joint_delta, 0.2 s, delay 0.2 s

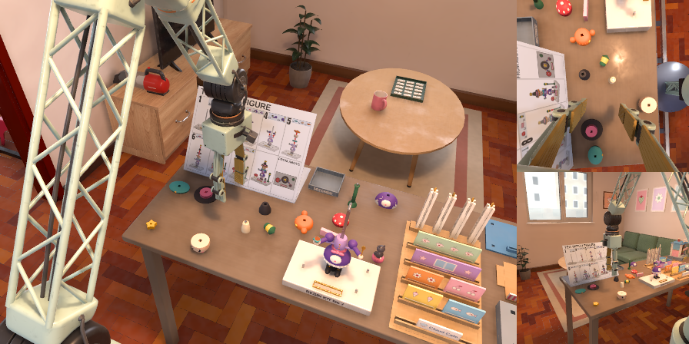R joints 2 27 119 -2 34 102, 660 -28 130, -1 -2 -100, -98 20 0, 82. Torso joints 13. Camera -125 -415 956, 70 27 -66, 38 -92 3

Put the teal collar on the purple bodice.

R422535485524477506500
